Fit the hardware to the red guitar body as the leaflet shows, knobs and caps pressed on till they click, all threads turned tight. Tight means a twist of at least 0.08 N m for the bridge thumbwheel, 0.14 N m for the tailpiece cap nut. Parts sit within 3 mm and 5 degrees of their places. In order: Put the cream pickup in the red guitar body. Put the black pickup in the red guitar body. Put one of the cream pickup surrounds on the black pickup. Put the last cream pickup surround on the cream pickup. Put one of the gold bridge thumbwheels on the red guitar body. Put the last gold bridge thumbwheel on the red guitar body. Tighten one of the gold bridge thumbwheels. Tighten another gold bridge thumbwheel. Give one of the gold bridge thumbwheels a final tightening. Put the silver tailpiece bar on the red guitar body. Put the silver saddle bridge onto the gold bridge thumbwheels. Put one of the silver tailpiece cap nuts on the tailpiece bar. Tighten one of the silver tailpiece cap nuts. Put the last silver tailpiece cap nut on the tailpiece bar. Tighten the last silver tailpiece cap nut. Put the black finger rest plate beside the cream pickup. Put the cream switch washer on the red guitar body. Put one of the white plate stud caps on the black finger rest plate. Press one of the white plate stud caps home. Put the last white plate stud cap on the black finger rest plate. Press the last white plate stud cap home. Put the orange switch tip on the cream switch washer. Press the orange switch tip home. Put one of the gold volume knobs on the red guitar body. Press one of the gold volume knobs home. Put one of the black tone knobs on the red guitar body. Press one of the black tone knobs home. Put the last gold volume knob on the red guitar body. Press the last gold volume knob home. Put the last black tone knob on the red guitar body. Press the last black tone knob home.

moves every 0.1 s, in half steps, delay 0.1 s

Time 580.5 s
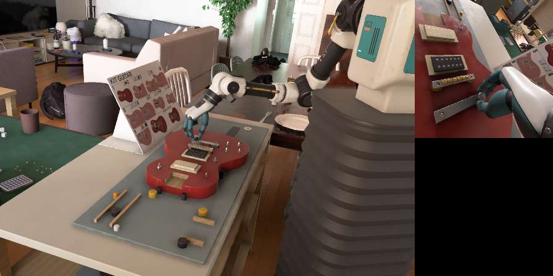C524 R499636551501600499406500467012t514533624i525560626m506560625r490541557l478541552e600588568

R501496496502608500500r500502499l500501499
R501496496502614500500
R499496496502618500500
R499496496502618500500
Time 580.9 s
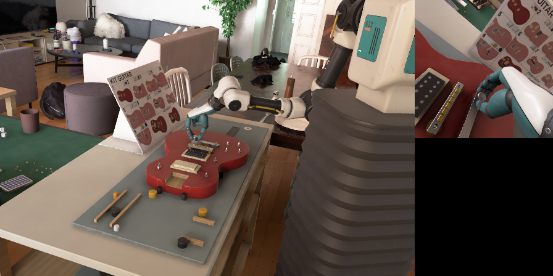C524 R500636551500600499408501539012t515533624i525561626m506559625r490543556l478542551e603596548

R499496496502620500500
R497494496502618498500
R497494496502620498500
R497494496502620498500
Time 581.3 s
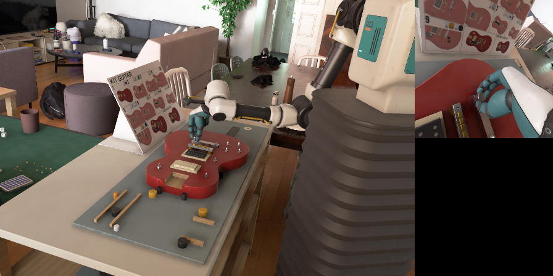C524 R500636551500600498465501594012t515533624i525560626m506559625r490543556l478542551e591596530

R497494496502616498500
R498494498502598498500
R498494498502572498500
R498494498502540500500
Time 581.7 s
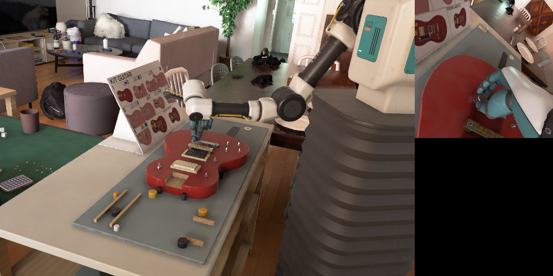C524 R499636550500600499535501594012t514533624i525560625m506559625r490543556l478542551e573589524

Rt506517494i497489496m500494497
R500494498500504500500
hold
hold
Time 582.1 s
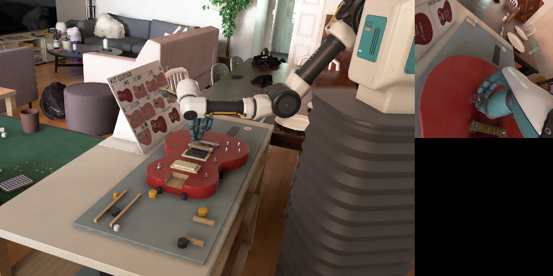C524 R500636550500600500546500589012t515533624i524560625m506559624r490543556l478542551e568586524

R498492498500494500500t502510497i499494498m500497499
R498494498500484500500t500501500i500499500m500499500
R500494498500458500500t500498500i500502500m500502500
R500494498500428500500t500496500i500504500m500504500
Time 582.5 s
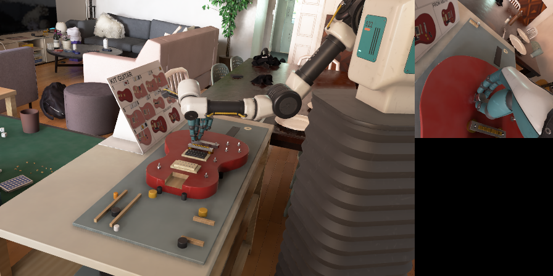C524 R499636550500600500540500592014t515531625i524561626m506560625r490543556l478542551e569586524

R502496498500400502500t500495500i500506500m500506500r500499502l500499501
R504496499500382502500i500505500m500506500r500498504l500499503
R506496499500374502500m501505500r500499503l500499504
R504496499500372500500m501502500r500499506l501498506
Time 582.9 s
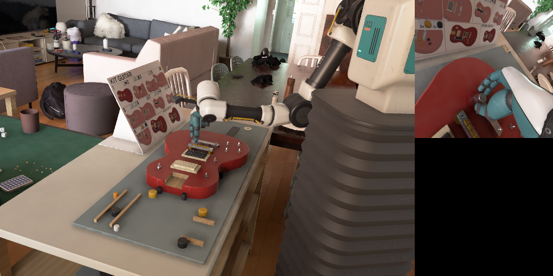C524 R499635550500600499473501596026t515526625i524567626m506567625r490541559l478541553e584594526

R502498500500372502500
R502498500500374502500m500499500l500500502
R502496500500376502500i500499500r500500502l500500502
R500496498498382500500r500500502
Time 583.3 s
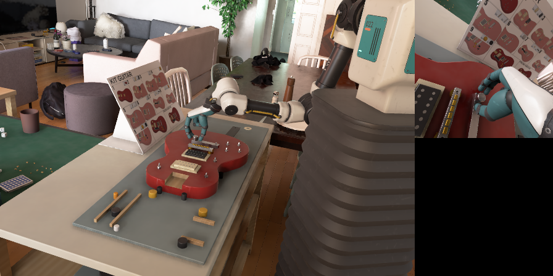C524 R500635551501600500409500542027t515526625i524568626m507568625r490541564l478540558e600597541

R500496498498386500500
R500498498498390500500r500500501
R500498498498392500500
R500496500498396500500
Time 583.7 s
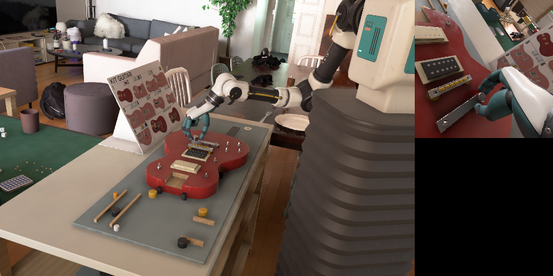C524 R500636551500600501406501466026t515526625i524567626m506567625r490541565l478540559e602590563

R500496500496398501500
R500496500498398498500
R498496498498396498500
R498494498498390498500
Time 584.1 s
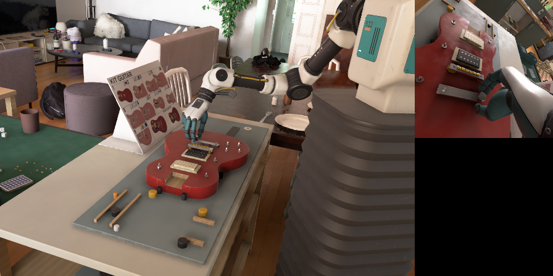C524 R500636551500600501449501414026t515526625i524567626m506567625r490541566l478540559e591583572

R500494498498384498500
R501494496498392498500
R501494494498414498500
R503494495499444496500
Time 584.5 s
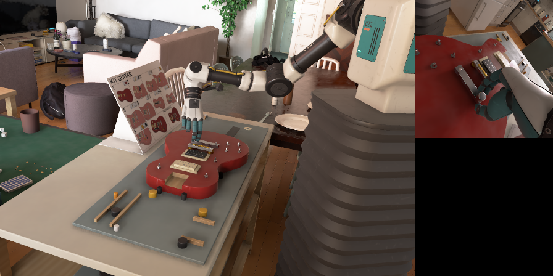C524 R499636551499600500520500402026t515526625i524567626m506567625r490541566l478540559e570579562

R504494497500472498500
hold
R504494499
hold
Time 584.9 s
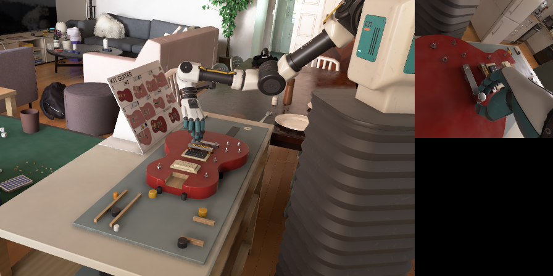C524 R499635551499600499537499407026t515526625i524567626m506567625r490541566l478540559e563576556

hold
Rt500506500i500494500m500496501
hold
Rt500506500i500494500m500495500
Rt500505500i500498500m500494500
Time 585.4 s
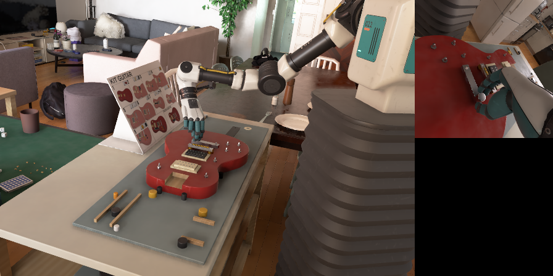C524 R499635551500600499537499407019t515530625i524563626m506564626r490541566l478540559e563576556

Rt500500499m500494499
Rt500504499i499496499m500498499
Rt501510497i499492498m500497498r500500499l501500499
Rt501515496i499491497m499495497r500500497l501500497
R502496500502502500500t501514496
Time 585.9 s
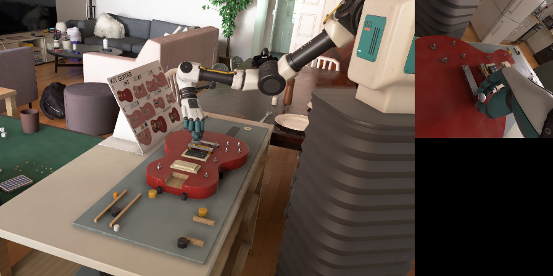C524 R499635551500600499537499407015t515532625i524561626m507561626r490541565l478540559e563576556

R502496500502518500500r500500497l501500497
R504496499500540500500t502513496i498491497r500500497
R504496499500572500500m500495498l500500498
R504496499500598500500t503515495i497490497m500494497r499500497l500500498
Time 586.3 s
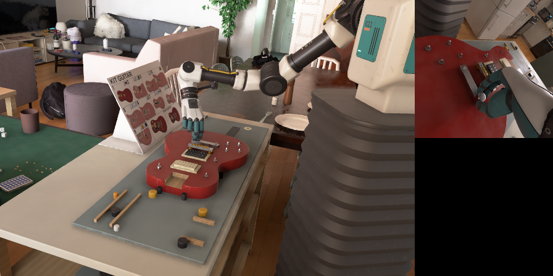C524 R499635551500600500525500403013t514533624i525561626m506560625r491541561l479540555e566577559

R504496499500610500500t504516495m500493497l500500498
R504496497500610502500t504517494i498489496r500501497l500501498
R504496497500608502500i498488496l500501498
R503496495498606502500
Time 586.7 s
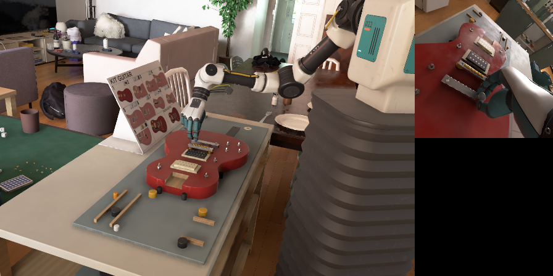C524 R499635551501600501458501409012t514534624i524561626m506560625r490541558l479540553e585582571

R501496496498604502500r499501499l500501499
R501496496500602502500
R501496496502602502500
R501496496502606500500t505517494r500501499
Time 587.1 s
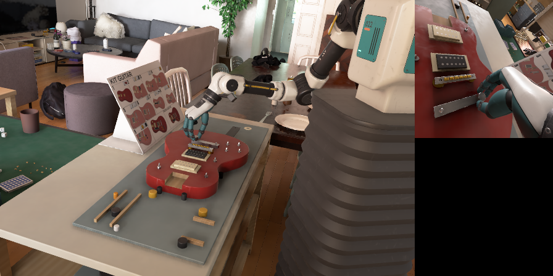C524 R500635551501600499409500459012t513533624i524561626m506560625r490542557l478541551e600588568

R499496496502608500500
R499496496502614500500
R499496496502616500500
R499496496502618500500
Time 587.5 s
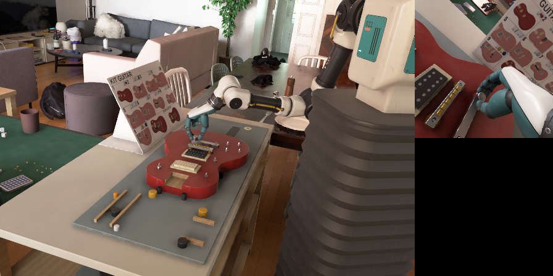C524 R500635551501600499405501530012t514533624i524561626m506560625r490543556l478542551e603596548

R497496496502620500500
R497496496502620500500
R497496496502620498500
R498496498502620498500
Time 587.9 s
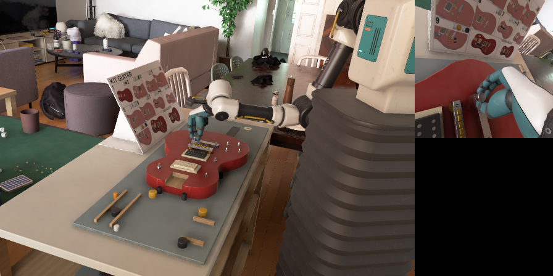C524 R500636550499600498456501590012t514533624i524560626m506560625r490543556l478542551e591596530

R498494498502618498500
R498494498502598498500
R500494498502570498500
R500494498502538498500
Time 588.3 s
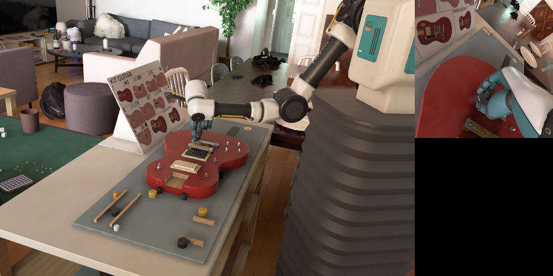C524 R499636550499600499530501595012t514533624i524560626m506560625r490543556l478542551e573588524

hold
R500494500500504500500
hold
hold
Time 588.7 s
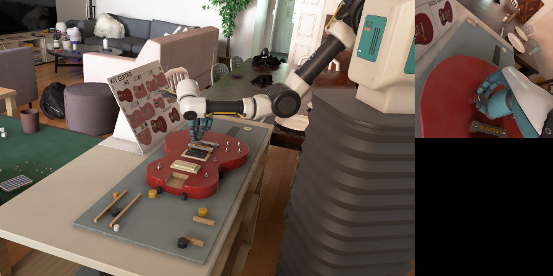C524 R499636550500600500546500589012t514533624i524560626m506560625r490543556l478542551e568586524

R500494498500494500500t503510497i499494498m500497499
R500494498500484500500t500501500i500499500m500499500
R500494498500458500500t500498500i500502500m500502500
R500496498500430500500t500496500i500504500m500504500
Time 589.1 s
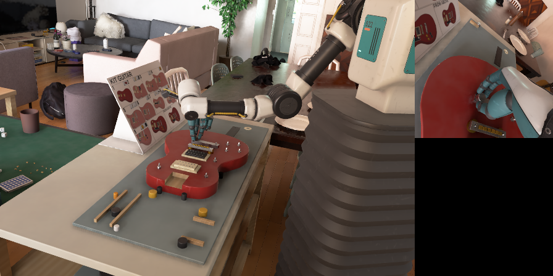C524 R499636550500600500539500592014t514531624i525561626m506560625r490543556l478542551e569586524

R502496498500400500500t501495500i500507500m500506500r500499502l500499501
R504496499500384500500m500506500r500499504
R506496499500376502500t501498500i499503500m500503500l501498505
R504496499500374502500r500499506l501499504
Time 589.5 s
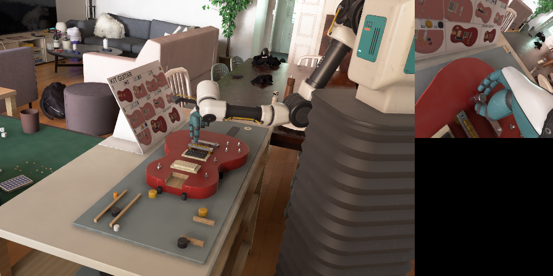C524 R499635550501600499473501596026t514526624i524568626m506568625r490541559l478540552e584594526

R504498499500372502500
R502498500500372502500r500499505l500500502
R502498500500376502500r500500502
R502496498498380500500r500500502l500500502
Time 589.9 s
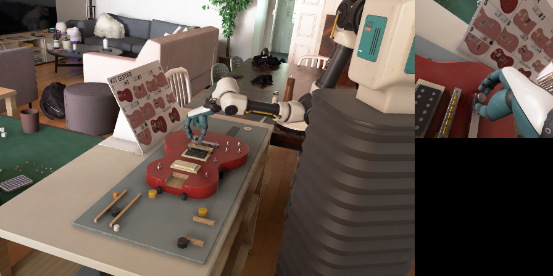C524 R499635551500600500409500542026t515526624i523568626m506568625r490540565l478539557e600597541

R502496498498386500500
R500496498498392500500l500500502
R500498500498394500500
R500498500498396500500l501500501
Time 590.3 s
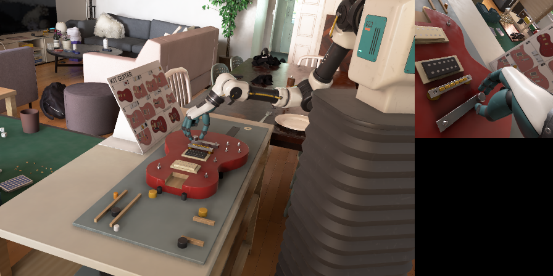C524 R500635551500600501406500466026t515526624i523568626m506568625r490540566l478539559e602590563

R500496500498398498500
R498496498498398498500
R498496498498396498500
R500496498498390498500
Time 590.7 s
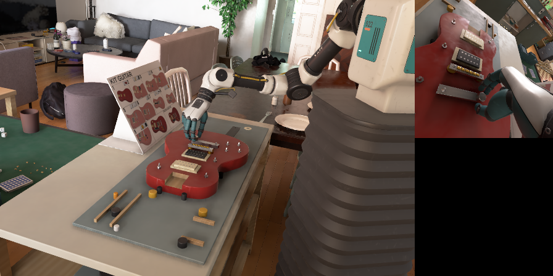C524 R499636551500600501449501414026t515526624i523568626m506568625r490540566l479539559e591583572

R500494498498384498500
R499494496498390498500
R501492496497414496500
R503492495499444496500
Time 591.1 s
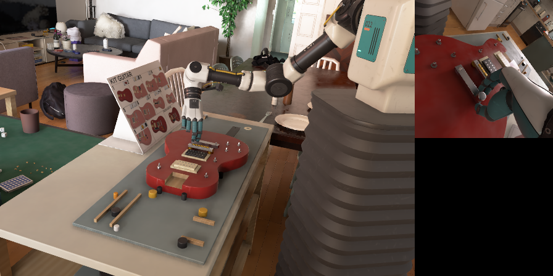C524 R499636551499600500521500402026t515526624i523568626m506568625r490540566l479539559e570579562

R506494497500474498500
hold
R504496499
hold
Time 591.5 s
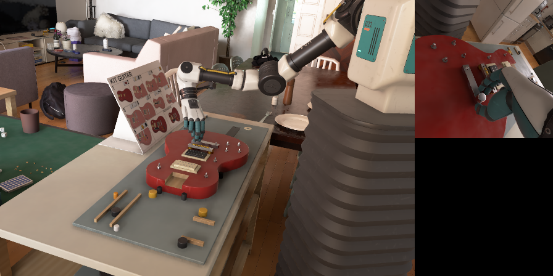C524 R499635551500600499537500407026t515526624i523568626m506568625r490540566l479539559e563576556

Rt500505500i500493499m501496500
Rm501495500
Rt500505500i500494500m500495500
Rt500504500i500501500m500495500
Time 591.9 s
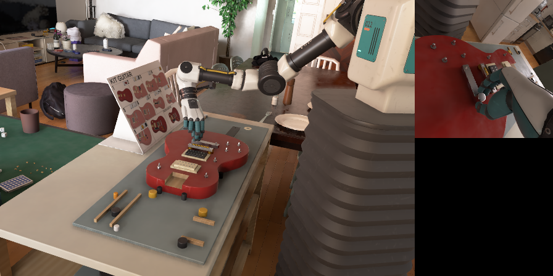C524 R499635551500600499537499407018t515530624i524563625m507564625r490540566l479539559e563576556

Rt500499500i500501500m500495500
Rt500501500i500498500m500499500
Rt501507498i500494499m500497498r500500499
Rt501513496i499492498m499495497r500500497l500500497
Rm499494497
R504496499500516500500i499493498r500500497
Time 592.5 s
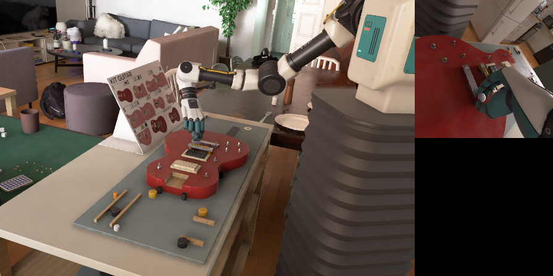C524 R499635551500600499537500407014t515532624i524561626m506561625r490540565l479539559e563576556

R504496499500540500500r500500497l501501498
R504496499500572500500l501501498
R504496499500598500500t503513497i498492498m500494498r500500497l500501498
R504496499500612500500t503514496i498491497m500493498l500500498
